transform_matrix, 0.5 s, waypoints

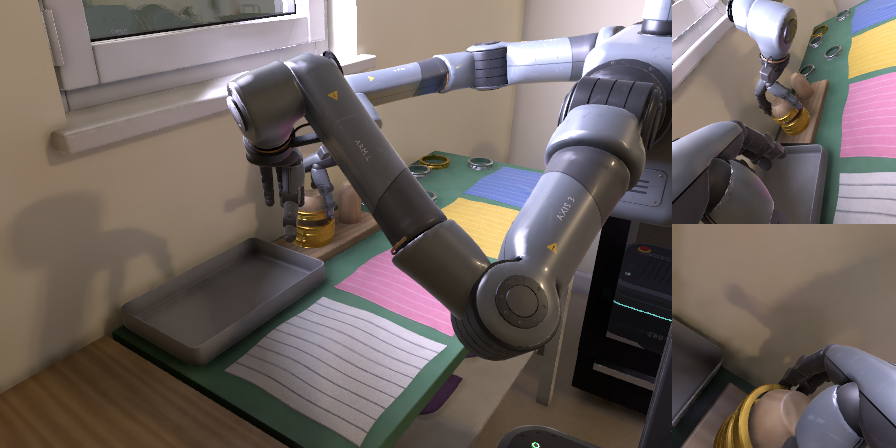R 613 126 883, 3 4 -100, 99 -13 2, 83, tips 17 -4 124, 28 95 125, 6 96 125, -14 43 56. L 448 392 1004, 0 -1 -100, -60 80 -1, 96, tips 17 13 122, 29 -106 123, 6 -107 125, -18 -107 121. Base. Camera -34 967 1344, 52 -74 -43, -83 -56 -3
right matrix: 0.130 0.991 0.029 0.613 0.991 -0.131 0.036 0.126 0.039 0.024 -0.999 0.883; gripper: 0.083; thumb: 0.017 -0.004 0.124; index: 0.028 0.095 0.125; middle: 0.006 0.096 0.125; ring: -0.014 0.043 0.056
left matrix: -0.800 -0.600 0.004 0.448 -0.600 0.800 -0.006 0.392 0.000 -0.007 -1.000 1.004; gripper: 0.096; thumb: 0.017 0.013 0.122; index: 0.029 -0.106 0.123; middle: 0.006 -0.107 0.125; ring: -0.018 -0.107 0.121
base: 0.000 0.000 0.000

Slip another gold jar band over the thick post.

right matrix: 0.130 0.991 0.029 0.614 0.991 -0.131 0.036 0.126 0.039 0.024 -0.999 0.877; gripper: 0.068; thumb: 0.017 0.006 0.125; index: 0.027 0.087 0.126; middle: 0.006 0.094 0.125; ring: -0.013 0.043 0.056
left matrix: -0.800 -0.600 0.004 0.448 -0.600 0.800 -0.005 0.392 0.000 -0.007 -1.000 1.005
